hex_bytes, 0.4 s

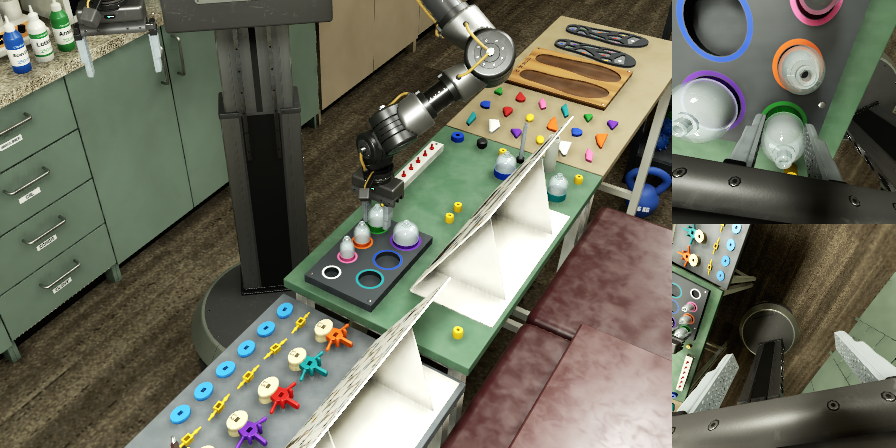R -399 633 1220, 0 100 0, -99 0 -12, 110. L 68 1085 1319, 0 100 0, -82 0 57, 42. Base. Camera 1125, -2 64 77, 100 2 0

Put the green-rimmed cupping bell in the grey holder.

80080080080080080000080080082B800800800B7D800800800
